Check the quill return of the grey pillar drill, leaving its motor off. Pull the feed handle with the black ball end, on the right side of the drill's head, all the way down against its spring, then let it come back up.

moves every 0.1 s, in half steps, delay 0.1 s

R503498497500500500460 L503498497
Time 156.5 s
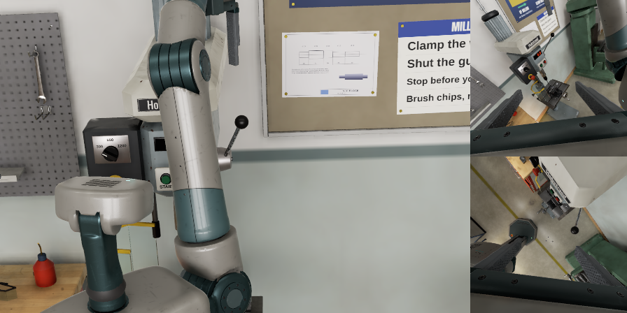C523 R480628663500600500577500564128e471603590 L371646593558549566564523427128e290681525

R507506502502504501460
R515516510507512502460e480502501
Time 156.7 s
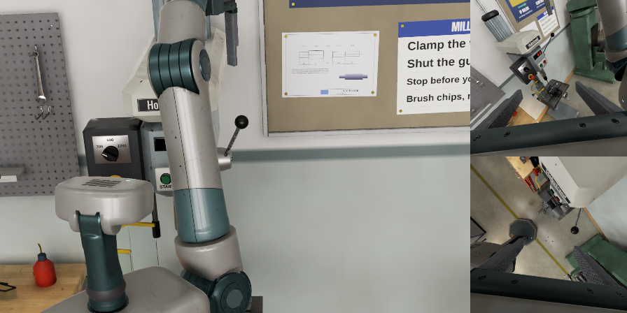C523 R480628663500600501577499564090e471603590 L371646593558549566564523427128e290681525

R528534521511524503483e463504499
R542552534516534504500e447508504
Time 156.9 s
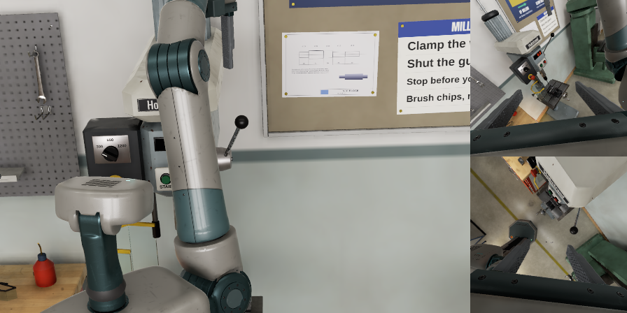C523 R481629664500600502579499561075e470603590 L371646593558549566564523427128e290681525

R549568545518540506500e437512512
R553576550520544507500e429518521
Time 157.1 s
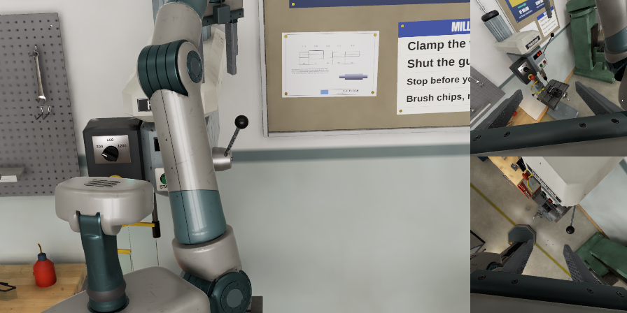C523 R485635668498600508586498551073e464604590 L371645593558549566564523427128e290681525

R549584551520544507500e421524531
R544588550520544507500e415530539
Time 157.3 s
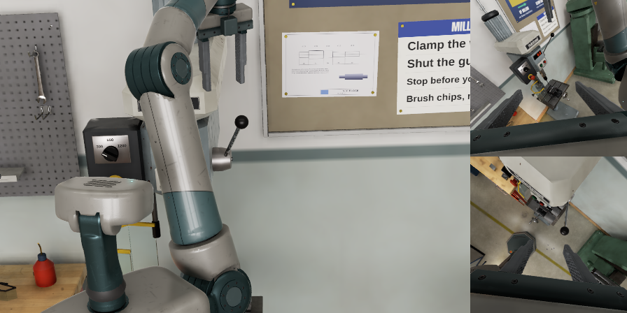C523 R488640672497599512591497542073e461605590 L371645593558549566564523427128e290681525

R537590548520544505500e411536546
R531592548522544505500e418536542
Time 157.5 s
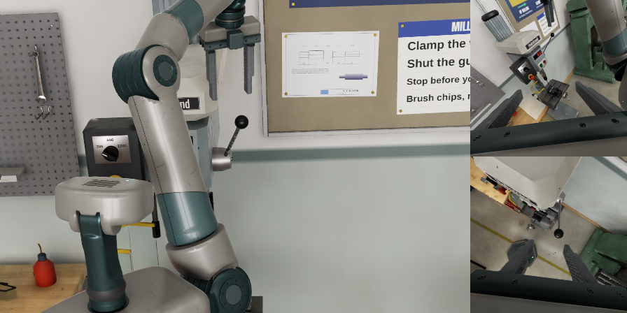C523 R491648676497598518595498531073e455607593 L371645593558549566564523427128e290681525

R524594545522544505500e430534533
R517594541520542505500e441532526
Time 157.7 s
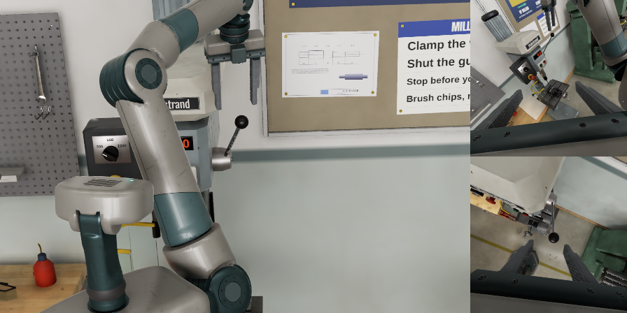C523 R494655680498597524598498519073e448610597 L371646593558549566564523427128e290681525

R514588536518538506500e452528523
R510578530514530505500e460524523 L503498497
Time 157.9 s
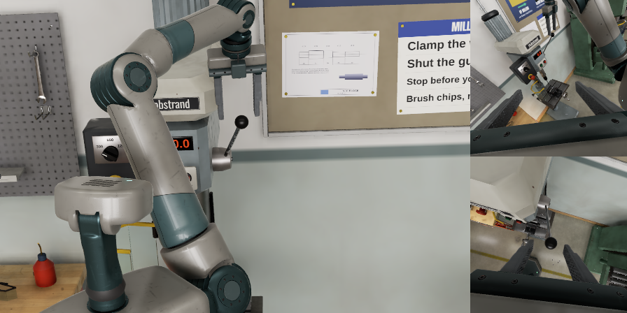C523 R495665684500595531600499504073e442613599 L371646593558549566564523427128e290681525

R506564523
R505546517504510501500
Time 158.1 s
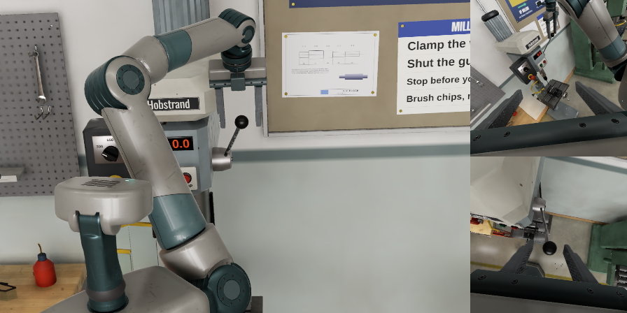C523 R496671687501594534600500497073e439615601 L371645593558549566564523427128e290681525

R503528510
hold
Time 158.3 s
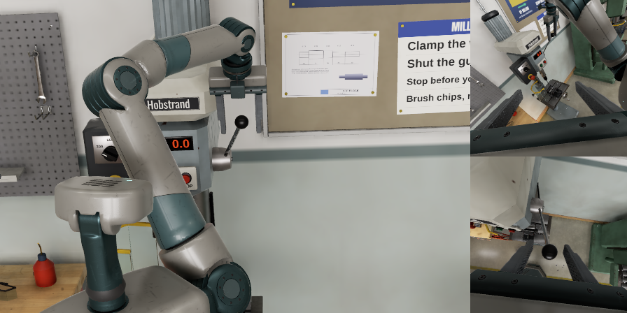C523 R496674688501594534600500496073e439615602 L371646593558549566564523427128e290681525

hold
hold
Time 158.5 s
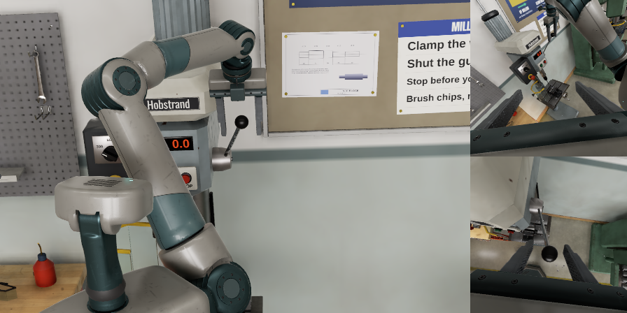C523 R496675688502594534600500495073e438616602 L371646593558549566564523427128e290681525

hold
hold
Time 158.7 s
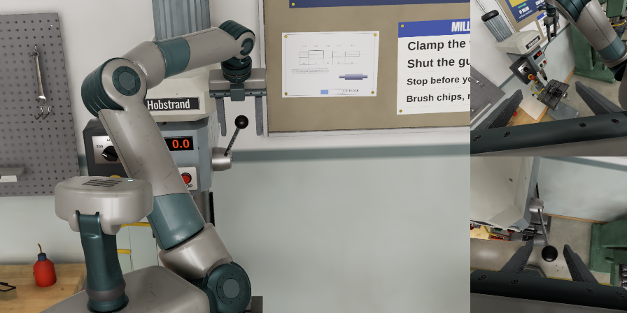C523 R496675688502594534600500495073e438616602 L371646593558549566564523427128e290681525

hold
R503498497
hold
R505498497
hold
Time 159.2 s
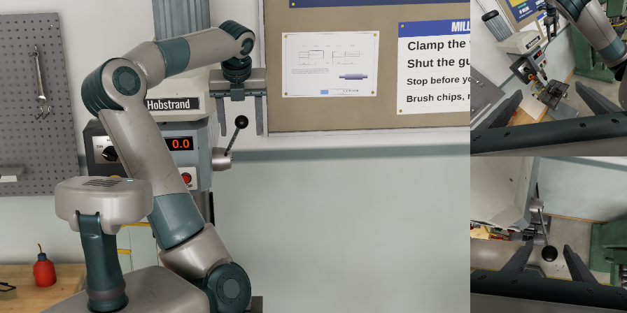C523 R496674688502594534600500495073e438616602 L371646593558549566564523427128e290681525

hold
hold
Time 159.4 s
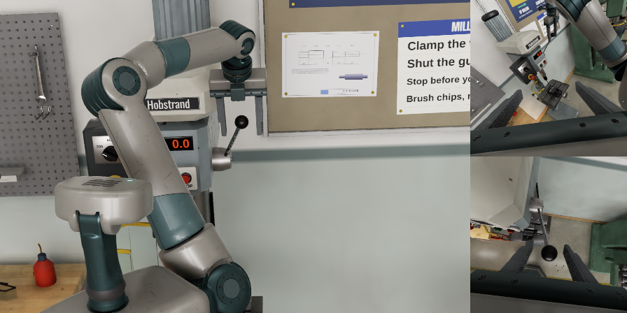C523 R496674688502594534600500495073e438616602 L371646593558549566564523427128e290681525

R501498498500500500460
R501500498500500500460
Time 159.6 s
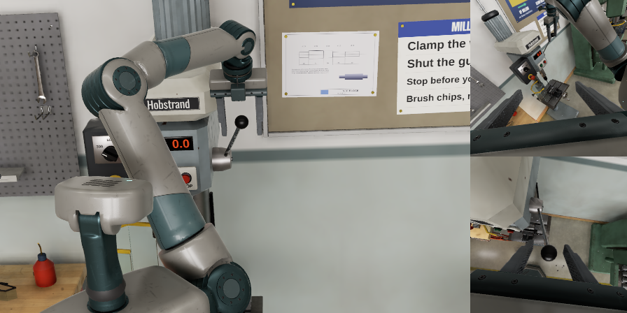C523 R496674688502594534600500495073e438616602 L371646593558549566564523427128e290681525

R501500498500500500460
R501500498500500500461
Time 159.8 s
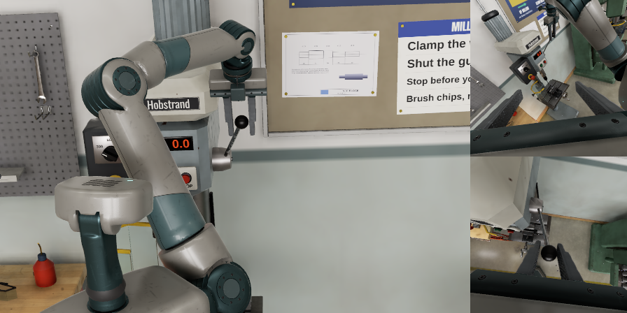C523 R496674688502594534600500495034e438616602 L371646593558549566564523427128e290681525

hold
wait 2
R500506492
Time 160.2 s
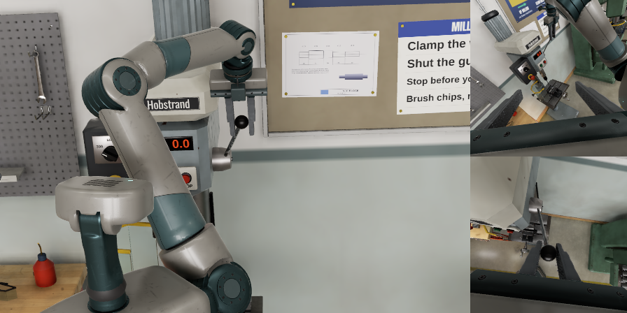C523 R496674688502594534600500495034e438616602 L372646593558549566564523427128e290681525

R501516479
R500538461498500501500
R498568438496498501500e477504475
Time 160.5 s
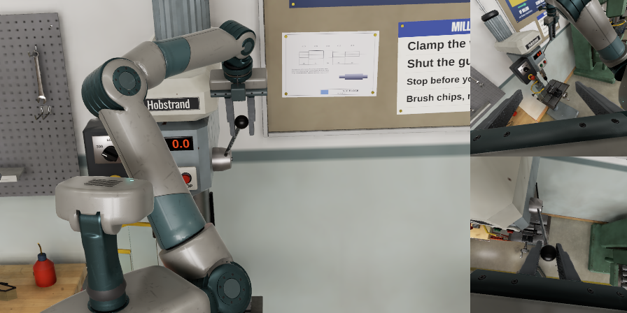C523 R496675688502594535600500495034e437615601 L371646594558549566564523427128e290681525

R497596424494500502500e473506474
R496618422492500502500e474508480
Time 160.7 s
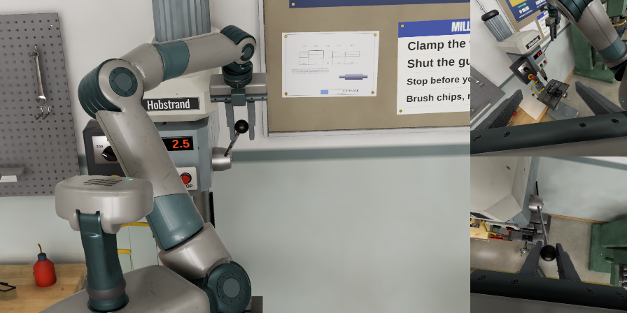C523 R496679684502594535600500496034e435615598 L371646594558549566564523427128e290681525

R498632428e475510492
R496642439e481512507
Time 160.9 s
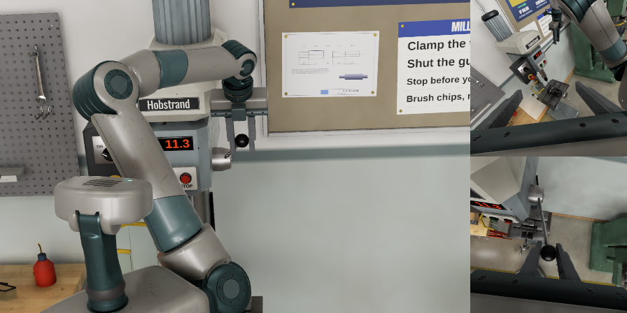C523 R496686679502594535600500496034e435616597 L371646593558549566564523427128e290681525

R498648453e491512521
R500652467e501512537
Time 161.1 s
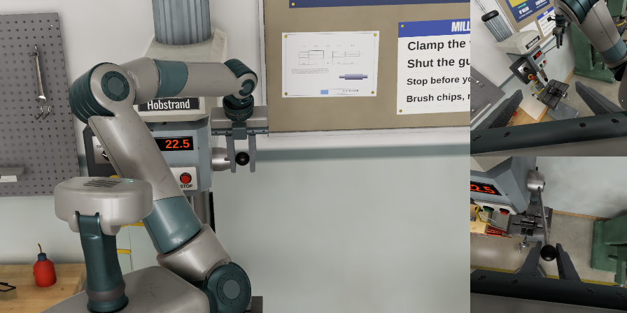C523 R496695674501594534600500496034e433616596 L371645593558549566564523427128e290681525

R499656482e512512555
R501658498496500501500e523512571
